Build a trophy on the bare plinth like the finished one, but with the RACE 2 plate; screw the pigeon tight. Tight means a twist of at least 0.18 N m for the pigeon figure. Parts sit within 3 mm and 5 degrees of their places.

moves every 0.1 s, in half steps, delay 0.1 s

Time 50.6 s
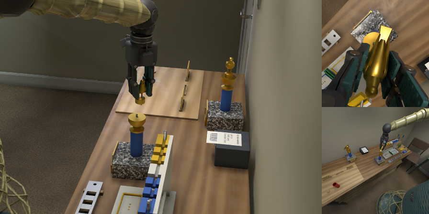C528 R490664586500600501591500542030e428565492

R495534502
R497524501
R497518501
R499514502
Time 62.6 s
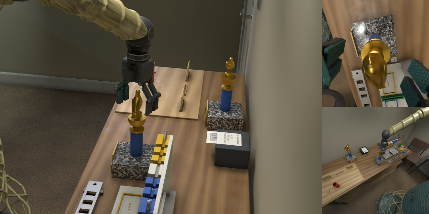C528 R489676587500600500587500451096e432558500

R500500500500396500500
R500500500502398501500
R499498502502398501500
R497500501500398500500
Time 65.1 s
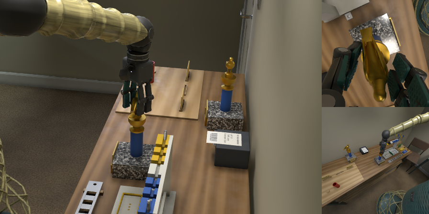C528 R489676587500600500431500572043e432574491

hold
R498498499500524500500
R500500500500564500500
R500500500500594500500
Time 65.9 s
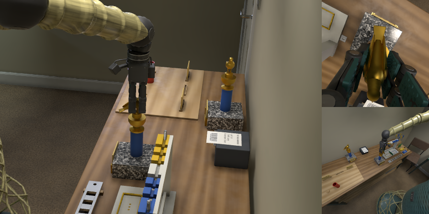C528 R489676587500600500505500600030e432571493

R498500499498602499500e500488506
R498500499500604500500
R498500499500602500500
R498500499498602499500
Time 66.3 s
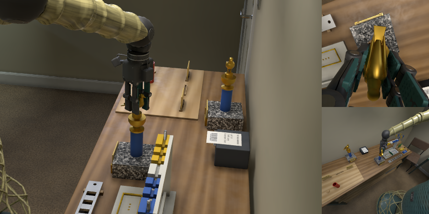C528 R489676587500600500574500567030e432568494

R498500499498602499500
R498500499498602499500
R498500499500602500500
R498500499500602500500
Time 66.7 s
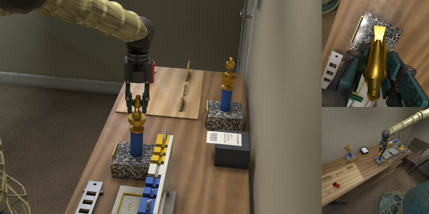C528 R489676587500600500600500496030e432563497

R498500499498602499500
R500500500498602499500
R500500500498604499500
R500500500498602499500
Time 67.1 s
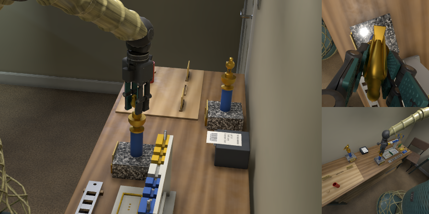C528 R489676587500600501568501427030e432557500

R500500500497602501500
R500500500497602501500
R500500500498604499500
R500500500497606501500
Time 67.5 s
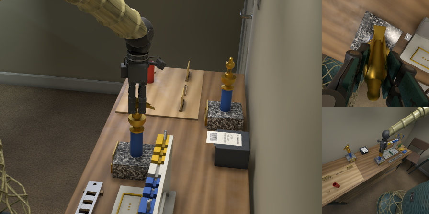C528 R489676587500600501497501400030e432550506

R500500500497608501500
R500500500497608501500
R499500497497608501500
R499500497497608501500
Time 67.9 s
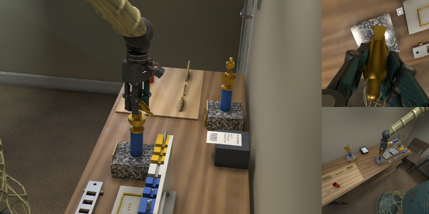C528 R489676587501600501425501434030e432540515

R499500497497608503500
R499500497497608503500
R498500499499594502500
R498500499499574502500e502456578
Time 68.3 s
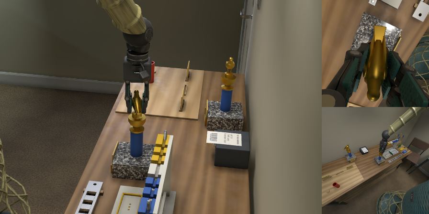C528 R489676587500600500400500510030e433529530

R499500497499544502540e503464572
R499500497497512501540
R498500499500472500540
R498500499500428500540
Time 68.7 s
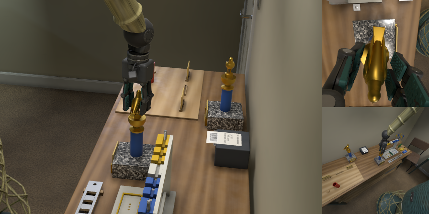C528 R489676587500600500410500544056e433522542

R500500500500402500500
R501500503500398500500
R500500504502398501500
R499500502502396501500
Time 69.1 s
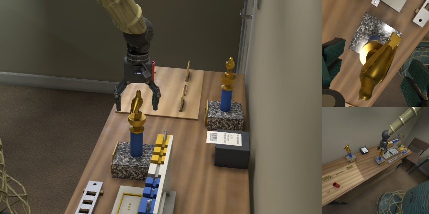C528 R489676587500600500402500480096e433530528

R498500499500396500500
R500500500500398500500
R499500502500396500500
R499498502500396500500
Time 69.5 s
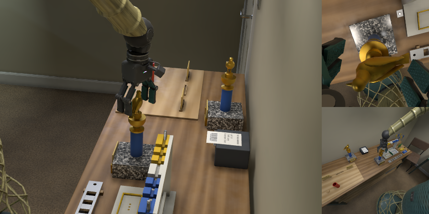C528 R489676587500600500445500416096e433541515

R499498502502398501500
R500500500502398501500
R500502500500396500500
R499500502500396500500
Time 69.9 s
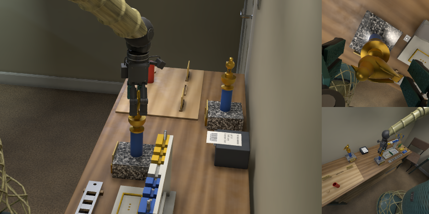C528 R489676587500600500521500402096e432551505

R499498502500398500500
R499498502502398501500
R497500501502396501500
R499502502500396500500
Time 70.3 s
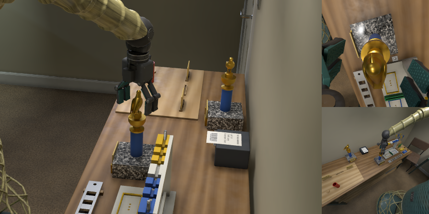C528 R489676587500600500584500446096e432558500

R499500502500396500500
R499498502500398500500
R499498502500398500500
R500500500500396500500
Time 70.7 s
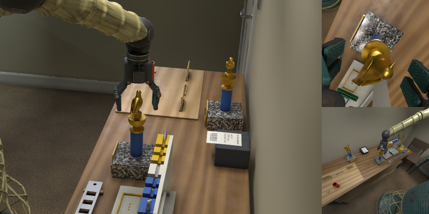C528 R489676587500600500597500523096e432564496

R500500500500396500500
R499500502500398500500
R499500502500398500500
R499498502500396500500
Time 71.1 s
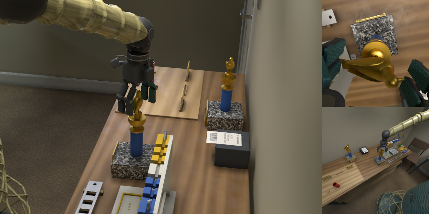C528 R489676587500600500552500585096e432569494

R499498502500398500500
R499500502500398500500
R500500500499408502500
R498500499499428502500
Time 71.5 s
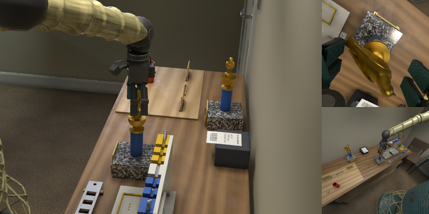C528 R489676587500600500476500597096e432572492

R499498502500456500500
R499498502501482498500
R499500502500496500500
hold
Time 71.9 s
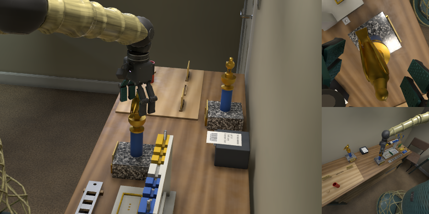C528 R489676587500600500443500582096e432573492

hold
hold
R497496501
R497496501500500500460
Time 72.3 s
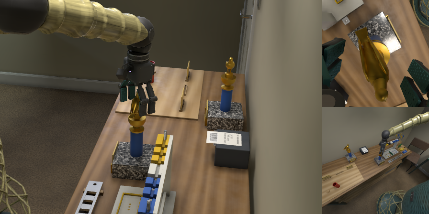C528 R489676587500600500443500582096e432573492

R499496502500500500460
R499498502500500500460
R500500500500500500460
R499500502500500500467
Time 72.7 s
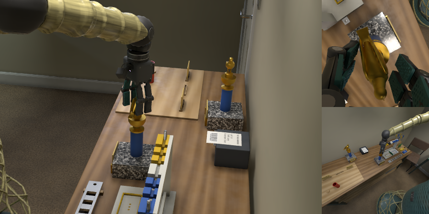C528 R489676587500600500443500582054e432573492

hold
R499498502500508500500
R500498500501542498500
R500498500501580498500
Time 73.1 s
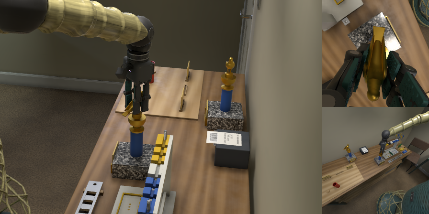C528 R488676587499600499445500583030e432573492

R500498500500596500500
R500500500500600500500
R500500500500600500500
R500500500500600500500
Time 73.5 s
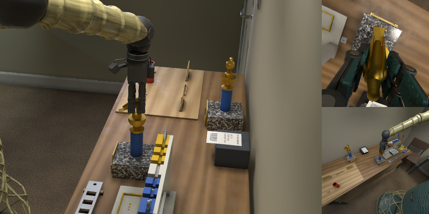C528 R488676587500600500509500600030e432570493

R500500500500600500500
R500500500498600499500
R500500500498598499500
R498500499498600499500
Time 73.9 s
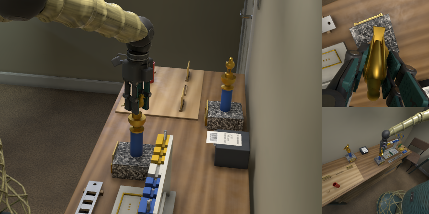C528 R489676587500600500575500566030e432566495

R498500499500600500500e498486506
R498500499500600500500
R498500499498602499500
R498500499498604499500
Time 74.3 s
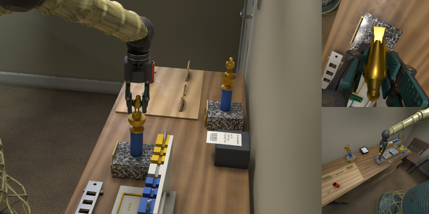C528 R489676587500600501600500496030e432562497

R498500499498604499500
R496500499498604499500
R496500499498604499500
R496500499498606499500
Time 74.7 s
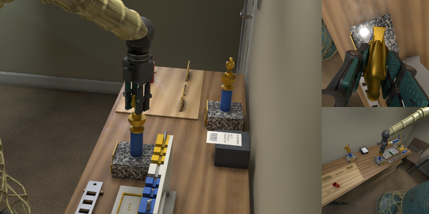C528 R489676587500600501568501426030e432556501

R496500499497606501500
R496500500497606501500
R496500500497604501500
R496500500497604501500
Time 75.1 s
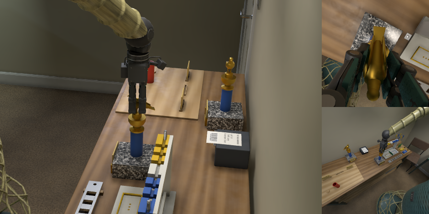C528 R489676587500600501494501400030e432549507

R496500500497604501500
R496500500497604501500
R496500500497606501500
R497500501497606503500
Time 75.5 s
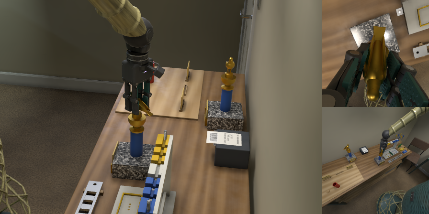C528 R489676587501600501424502435030e432539517

R497500501497606503500
R497500501497604501500
R497500501499594502500
R497500501499574502500e503460576
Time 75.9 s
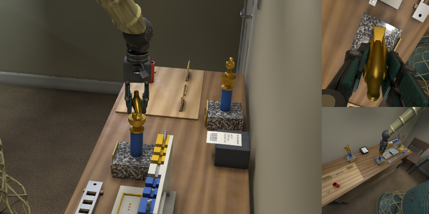C528 R489676587501600500400501509030e433528532

R498500499499544502540e503466572
R498500499499514502540
R498500499499476502540
R498500499500436500540
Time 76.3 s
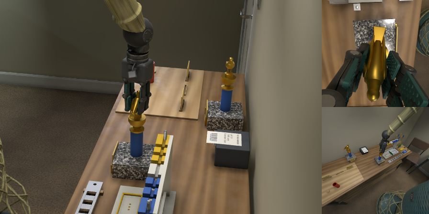C528 R489676587500600500410500544030e433521544

R498500499500408500540
R499500502500400500540
R501500503500400500528
R501500503502400501500
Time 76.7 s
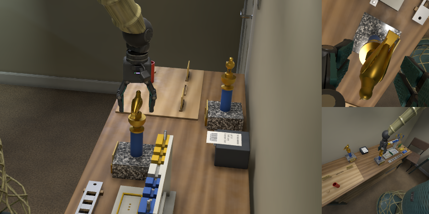C528 R488676587500600500401500485084e433528531

R499500502501402503500
R500500500500402500500
R499500502500400500500
R499498502500400500500
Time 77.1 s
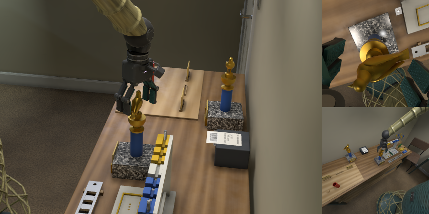C528 R489676587500600500439500421096e433539517

R499498502500402500500
R499500502500402500500
R499500502502402501500
R500500500502402501500
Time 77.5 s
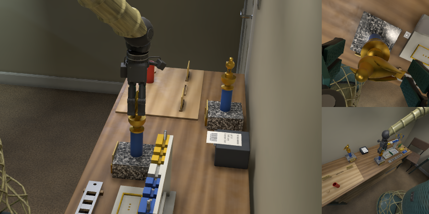C528 R489676587500600500511500401096e433548508

R500500500500400500500
R497500501500402500500
R499498502500410500500
R499500502500430500500
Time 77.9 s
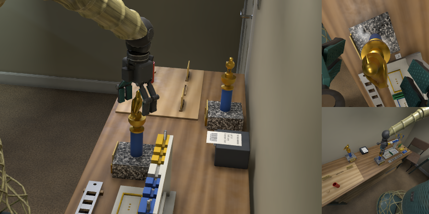C528 R489676587500600500576500435096e432556501

R499500502500454500500
R499500502500480500500
hold
hold
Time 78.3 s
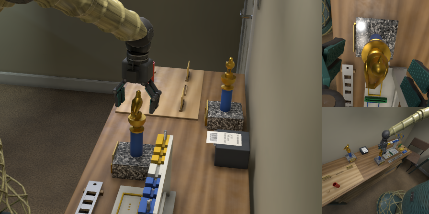C528 R489676587500600500595500468096e432559499

hold
R500498500500500500460
R500500500500500500460
R498500499500500500460
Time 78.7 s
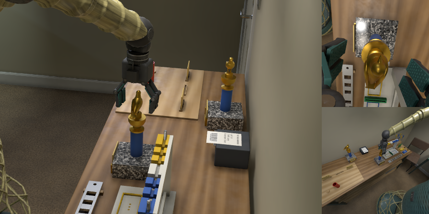C528 R489676587500600500595500467084e432559499

R497500501500500500460
R499498502500500500468
hold
hold
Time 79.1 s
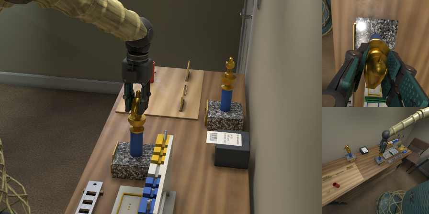C528 R489676587500600500595500467030e432559499

hold
R499498502500520500500
R499498502500562500500
R499498502500592500500
R499498502500600500500
